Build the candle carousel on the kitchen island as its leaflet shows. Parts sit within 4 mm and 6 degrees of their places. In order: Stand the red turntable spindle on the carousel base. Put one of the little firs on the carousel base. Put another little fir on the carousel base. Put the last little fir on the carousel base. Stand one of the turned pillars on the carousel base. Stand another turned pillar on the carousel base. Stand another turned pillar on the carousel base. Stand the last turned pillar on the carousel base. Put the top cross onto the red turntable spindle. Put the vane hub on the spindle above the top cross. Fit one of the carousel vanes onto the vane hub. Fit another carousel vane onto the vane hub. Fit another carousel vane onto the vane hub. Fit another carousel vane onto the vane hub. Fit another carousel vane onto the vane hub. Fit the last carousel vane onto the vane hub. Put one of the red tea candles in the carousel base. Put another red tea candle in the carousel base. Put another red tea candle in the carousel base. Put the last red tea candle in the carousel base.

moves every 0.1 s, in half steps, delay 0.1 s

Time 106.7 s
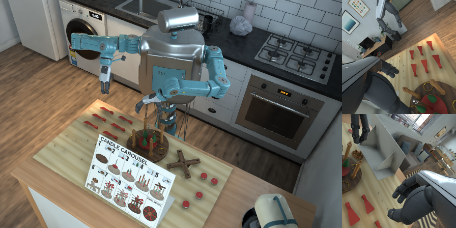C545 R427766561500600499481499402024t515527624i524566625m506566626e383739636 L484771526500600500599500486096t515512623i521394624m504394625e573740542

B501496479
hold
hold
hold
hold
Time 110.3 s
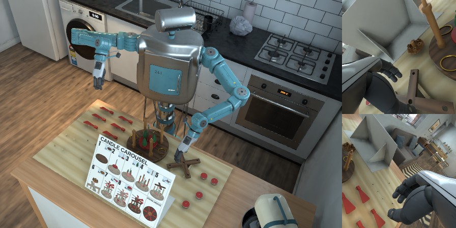C545 R423765564500600500477500403024t515527624i524566625m506566626e382739640 L541822491500600500552500585068t515494624i524412625m506412625e612761553

L514516489
hold
hold
hold
hold
L497514501
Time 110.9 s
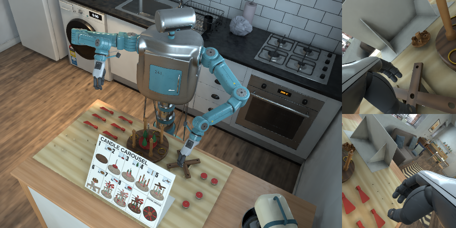C545 R423765564500600500477500403024t515527624i524566625m506566626e382739640 L542823490500600500550500587068t515494624i524412625m506412625e612761553

L496528503500498500500
L498536504
L500536500
L500532500
L499526502
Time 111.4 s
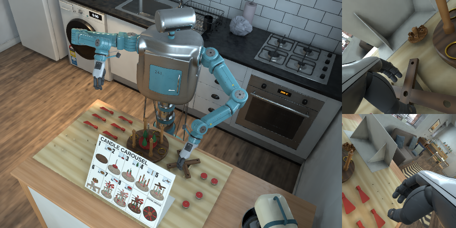C545 R423765564500600500477500403024t515527624i524566625m506566626e382739640 L541831490500600500549500587068t515494624i524412625m506412625e611765553

hold
hold
L500500500
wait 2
Lt500495500i500505500m500505500
hold
Li500505500m500505500
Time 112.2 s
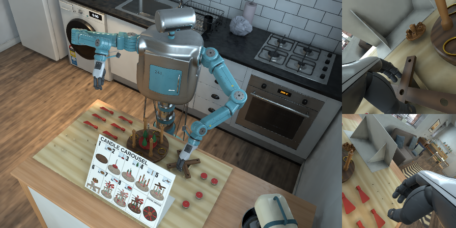C545 R423765564500600500477500403024t515527624i524566625m506566626e382739640 L541833490500600500549500587061t515491624i524415625m506415625e610766553

Lt500496500i500505500m500505500
Lt500496500i500505500m501505500
Lt500496500i500505500m501505500
Lt500496500i500505500m500505500
Lt500496500i500505500m500505500
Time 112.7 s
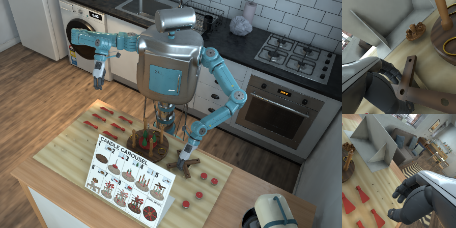C545 R423765564500600500477500403024t515527624i524566625m506566626e382739640 L541833490500600500549500587050t515487624i524422626m507422625e610766553

Lt500501500i500501500m500502500
Lt500495500i500502500
Lt500490499i500503499m500503499
Lt501485498i499506499m499505498
Lt501487498m499506498
L500498500t501486498i500507499m499508498
L500480500i500508499
L500458500
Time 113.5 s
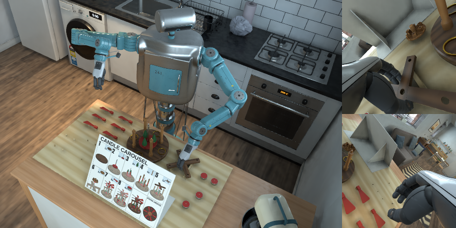C545 R423765564500600500477500403024t515527624i524566625m506566626e382739640 L541832490500600500549500587045t515484624i523424625m506424625e611766553

L494436504e509468495
L484422510e506460492
L473406520
L464396529
L454390536
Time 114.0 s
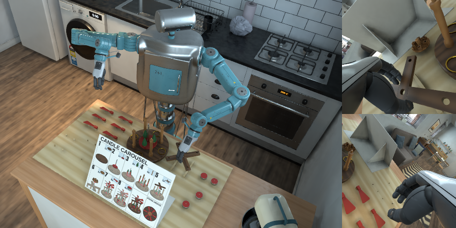C545 R423765564500600500477500403024t515527624i524566625m506566626e382739640 L536810494500600500549501587045t515484624i523424625m506424625e612756551

L446394539
L433402543501502498500
L422414547e449456471
L412428551
L402444553
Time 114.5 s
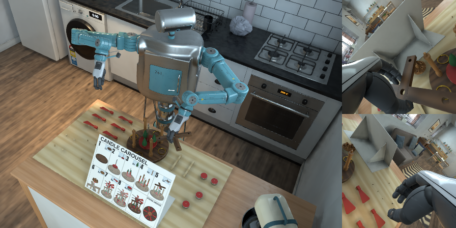C545 R423766564500600500477500403024t515527624i524566625m506566626e382739640 L518786506500600500550500587045t515484624i523424625m507424625e601746545

L395460554
L395476552
L407494547e413488487
L426512535e430496493
L455526521
